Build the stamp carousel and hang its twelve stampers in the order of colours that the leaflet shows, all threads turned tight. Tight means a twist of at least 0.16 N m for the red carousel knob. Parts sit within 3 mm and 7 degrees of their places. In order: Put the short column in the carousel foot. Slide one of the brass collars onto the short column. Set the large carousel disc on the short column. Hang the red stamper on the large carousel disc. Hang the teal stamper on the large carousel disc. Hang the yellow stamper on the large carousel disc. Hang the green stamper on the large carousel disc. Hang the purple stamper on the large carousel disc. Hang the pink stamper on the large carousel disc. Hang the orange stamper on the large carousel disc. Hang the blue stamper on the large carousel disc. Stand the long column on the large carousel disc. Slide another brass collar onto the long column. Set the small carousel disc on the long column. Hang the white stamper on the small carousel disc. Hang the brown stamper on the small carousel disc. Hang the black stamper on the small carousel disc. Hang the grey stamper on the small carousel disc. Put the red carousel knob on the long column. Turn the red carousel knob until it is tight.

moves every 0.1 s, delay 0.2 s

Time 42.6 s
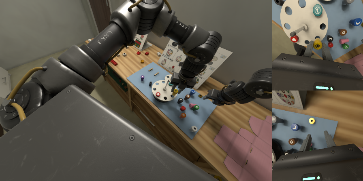C555 R621627326516593534591500459044e640531259 L565614332500600500596500471029e510521347

hold
hold
L500507500
L499514500
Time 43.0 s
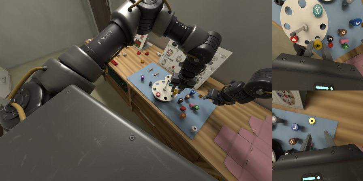C555 R621627326516593534591500458044e640531259 L565614332500600500596500471029e509521347

L499518500
L500516500
L500517500
L499520500
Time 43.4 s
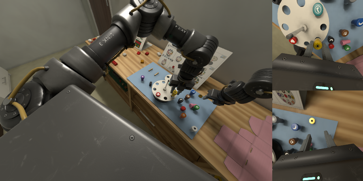C555 R621627326516593534591500458044e641531259 L564618332500600500596500471029e510524348

L499517500
L500511500501501500510
L501504500500501500508
L500501500500500500500
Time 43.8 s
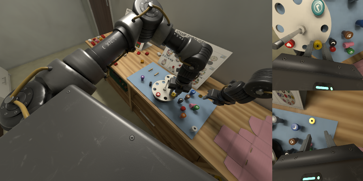C555 R621627326516593534591500458044e641531259 L564625332500600500596500471029e511529348

L500500500
hold
hold
hold
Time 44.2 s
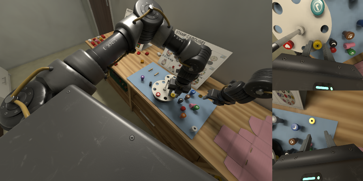C555 R621627326516593534591500458044e641531259 L565627332500600500596500471037e512530348

R495499497499496501500 L499487500
R489499494498492501500e500496499 L495476500
R482499491496486502500e500493498 L477476502
R478499488495483502500 L456486505500500500503
R475499487493481501500 L444494513e454488527
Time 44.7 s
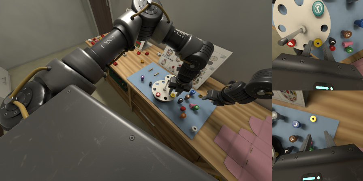C555 R619627324512593533594500465044e641530259 L563621332500600500596500471037e510527348

R475499487493481501500 L444497522
R475500487493481501500 L451499534
R477500486493481501500 L460499543
R480500488494484500500 L467499550
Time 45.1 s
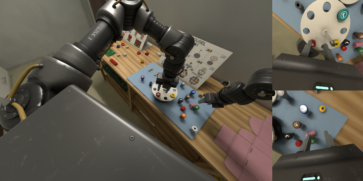C555 R610627319503596527599500489044e640528259 L544618338501600500596499471040e495522357

R485500491496487500500 L470499553500500501503
R491501495497493500500 L471499555e465498510
L472500554e470497507
L472506552
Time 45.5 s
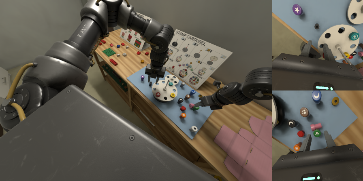C555 R603627315498598521600500509044e638526261 L531618357500600500596500471040e478522364

L472514548
L476521537
L482523525
R500500500 L491517512
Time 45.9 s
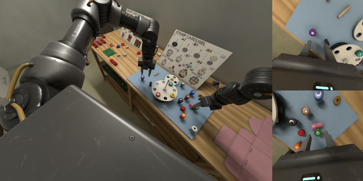C555 R602627315498598520600500510044e638527262 L520622376500600500596500471043e467523367

hold
L500501500
hold
hold
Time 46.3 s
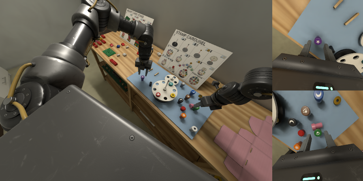C555 R602627315498598520600500510044e638527262 L516627380500600500596500471043e464528368

hold
R500507500
R500513500
R500519499
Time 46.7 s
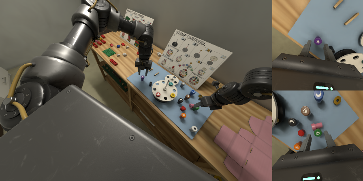C555 R602627315498598520600500510044e638527262 L516627380500600500596500471043e464528368

R500518500
R499513500
R499507500
R500502500
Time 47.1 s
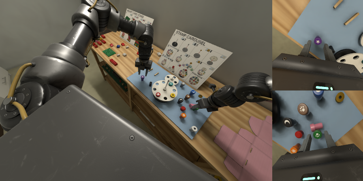C555 R602634315498598519600500510044e638531263 L516627380500600500596500471043e464528368

hold
hold
R500500500500500500482
hold
hold
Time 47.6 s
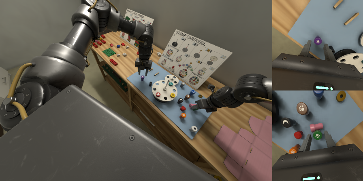C555 R602635315498598520600500510044e638533264 L516627380500600500596500471043e464528368

R500500500500500500495
hold
hold
R500488500
R499475500e499481496
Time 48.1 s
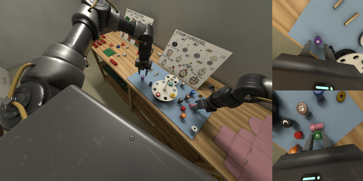C555 R602635315498598520600500510029e638533264 L516627380500600500596500471043e464528368

R494461505501499500500e495470497
R486458511500498500500e489467503
R475466523500497500500e478476518
R465480532499496500500e470487530 L500500500
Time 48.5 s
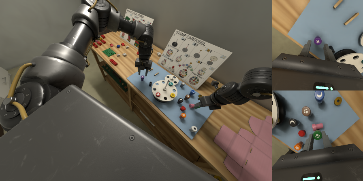C555 R601625316498598521599500510029e637527262 L516627380500600500596500471043e464528368

R458490538500495500500e464495537
R457491540500495500500e462497536
R457491540501495500500e460497534
R459491537500495500500
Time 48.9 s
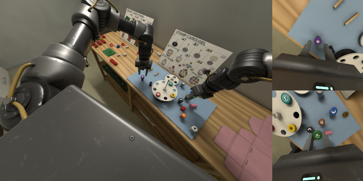C555 R590618326497598519599500515029e627520271 L516627380500600500596500471043e464528368

R464492532501496500500
R472494525501497500500
R484498514
R494500505
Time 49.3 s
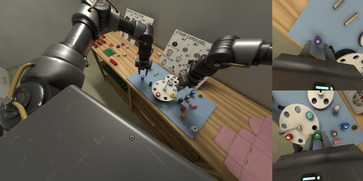C555 R574614340496598519598500521029e612519283 L517627380500600500596500471043e464528368

hold
hold
hold
R500500500
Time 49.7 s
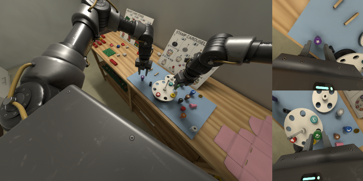C555 R570614344496598520597500522029e608520286 L516627380500600500596500471043e464528368

hold
R500504500499500500500 L500504500
R500512499 L500510500
R500517499 L500517500
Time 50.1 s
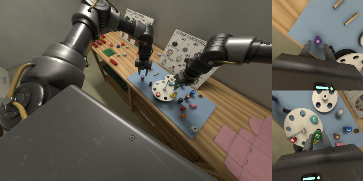C555 R570614344496598520597500522029e608520286 L517627380500600500596500471043e464528368

R500517500 L500519500
R501516500 L501516500
R500519500 L500511499
R500518499 L500505500500500500483
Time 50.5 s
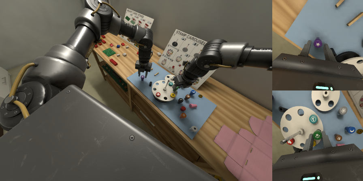C555 R570620344496598519597500522029e608523287 L516633380500600500596500471043e465531368

R500514500
R500507500500499500510
R500503500500499500508 L500500499
L500500499500500500494
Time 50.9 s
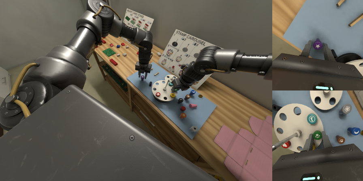C555 R570626344496598519597500522029e608528288 L517635380500600500596500471032e465533369

hold
hold
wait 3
R501488497500501500500 L505493495
R503479494502504500500 L512484489
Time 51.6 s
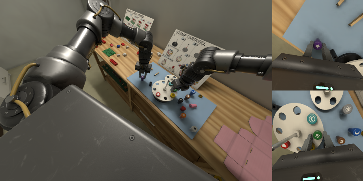C555 R570626344496598519597500523037e608529289 L517635380500600500596500471029e466533369

R509479490506516501500 L521473481
R516490487510529501503 L527466475e519477492
R522500485512537500500e517500489 L531463472e522474490
R523504485513539498500e508502495 L532463472e523474489
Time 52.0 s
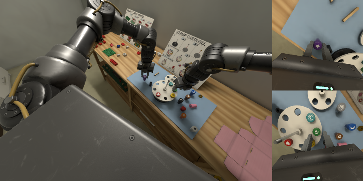C555 R573620341498597524599500511037e611525286 L522629375500600500596500471029e468530368

R523506485513539496500e497502503 L532468471e526479488
R522505485513540495500e487503509 L532475470e529484487
R523505484512539493500 L530487473
R524505483511540492500e464499521 L525498478
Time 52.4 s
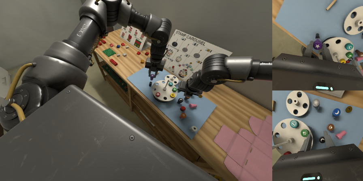C555 R581622336516591537592500461040e615526283 L534616365500600500596500471029e477521364

R524506482509540490503e448491525 L515503488
R524505481508540488500e437488526 L505503495
R524504479506540487500e440497523
R523502479505538487500e448504518
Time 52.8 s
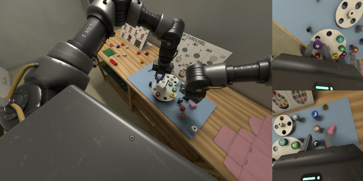C555 R589624330540585536566501425040e603525290 L542614358499600500596501471029e486520360

R520503481503533489500e462510513
R516502485502526491500
R508502491500516495500 L501500500
hold
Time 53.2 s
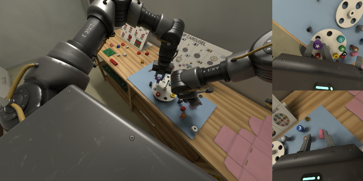C555 R598625323565574516523500403043e584525297 L542614358500600500596500471029e486520360

R500501499
R500500500500500499500
hold
R500500500
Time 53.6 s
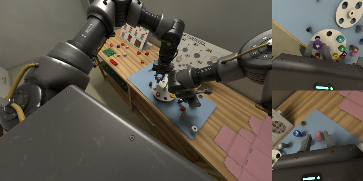C555 R600626320570571506509500400043e581528298 L542614358500600500596500471029e486520360

hold
R500505500 L500504500
R500513500 L500511501
R500522500 L500517501
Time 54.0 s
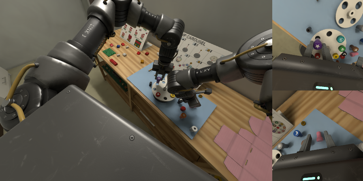C555 R600626320571571506509500400043e580528298 L542614358500600500596500471029e486520360

R500527500 L500516501
R499528500 L500516500
R499526500 L500518500
R500520500 L500518500
